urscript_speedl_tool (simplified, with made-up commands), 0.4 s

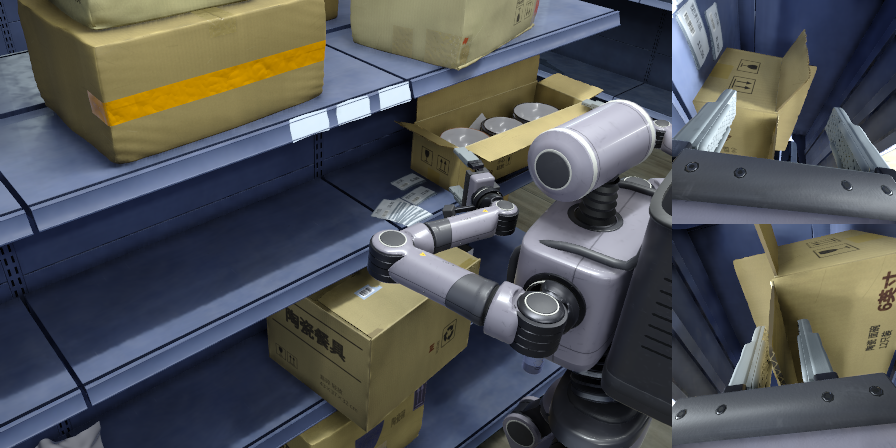R 703 803 1747, -70 0 72, 0 100 -1, 30. L 295 803 1399, -30 0 95, 0 -100 0, 94. Camera 941, 0 56 83, 100 -1 0

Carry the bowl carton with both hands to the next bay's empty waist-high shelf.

right: speedl(in_tool([0.080, 0.000, -0.019, 0.00, -0.13, 0.00]), a=5)
right: rq_move(108)
left: speedl(in_tool([-0.035, -0.006, 0.059, 0.00, 0.07, 0.00]), a=5)
left: rq_move(0)
